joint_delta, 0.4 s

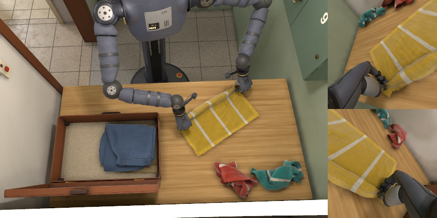R joints 57 14 -89 83 38 -66 59, 508 26 45, -22 -6 -97, 93 30 -23, 0, tips 17 40 124, 21 55 126, 5 52 126, -12 47 122, -27 49 110. L joints 8 73 -44 112 35 -54 67, 390 387 44, -22 -7 -97, -92 -30 24, 0, tips 13 -38 125, 22 -50 126, 8 -51 125, -13 -47 121, -28 -49 109. Torso joints 803. Base. Camera 900 -164 1402, -35 7 -94, 26 97 -2

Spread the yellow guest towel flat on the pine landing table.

R479497492484441541522500t505541475i498473486m499487492r500500500l500501500 L475478500483412529543501t508454472i496527486m496513493r500499500l500500500 B500500500
